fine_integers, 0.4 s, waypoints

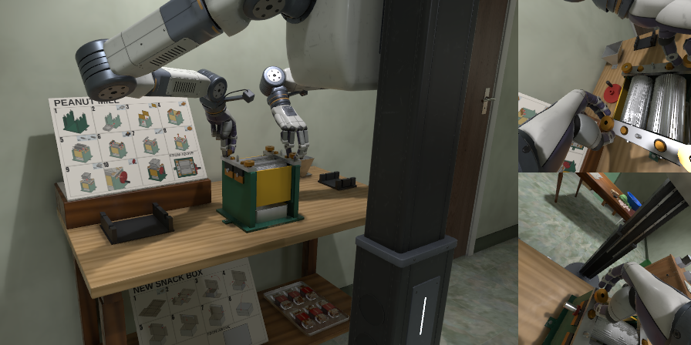R 352 -80 981, 1 1 -100, -100 3 -1, 29, tips 15 25 125, 24 69 125, 7 69 126, -10 40 66, -22 39 60. L 482 68 980, -1 0 -100, -71 71 0, 28, tips 15 -25 125, 24 -68 126, 7 -69 126, -9 -40 66, -21 -39 59. Base. Camera -586 644 1261, 81 -52 -28, -54 -84 1
35231,-8003,98052,-21830,22432,-14,2894,1475,2501,12467,2414,6907,12531,660,6884,12579,-968,4011,6600,-2161,3866,5986,48203,6787,97985,12023,-28941,2,2839,1485,-2519,12471,2424,-6838,12589,665,-6877,12587,-949,-4020,6551,-2145,-3934,5910,0,0,0

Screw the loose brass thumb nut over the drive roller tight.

35218,-8010,98052,-23496,20809,26,833,1594,3536,12303,2328,6313,12450,657,6110,12402,-968,4011,6500,-2061,3866,5886,48343,6784,98115,14367,-27941,66,800,1541,-3628,12210,2352,-5920,12437,570,-6136,12421,-952,-4007,6549,-2129,-3934,5913,-3,0,0
